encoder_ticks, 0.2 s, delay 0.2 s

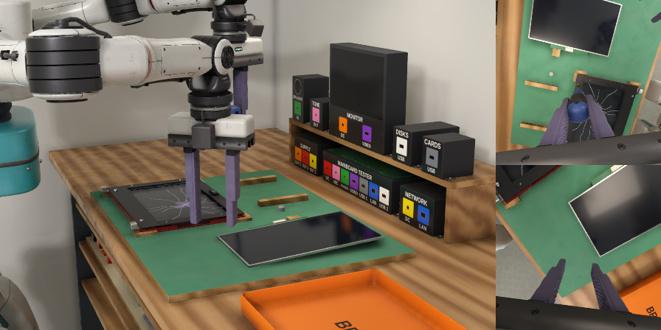R joints 104 71 -106 116 -87 85 -11, 394 -330 98, 0 0 -100, 82 -57 0, 50. L joints 102 -8 -91 55 -78 94 -1, 496 -84 188, 0 0 -100, -90 -43 0, 31. Torso joints 331. Base. Camera 112 -1463 489, 28 93 -25, 96 -29 -2
3233,2854,840,3371,1058,3018,1926,50,3210,1952,1012,2673,1155,3122,2041,31,331,0,0,2048

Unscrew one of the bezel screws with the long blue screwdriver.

3230,2853,839,3370,1056,3015,1925,50,3225,1947,970,2669,1194,3100,2639,0,333,0,0,2048
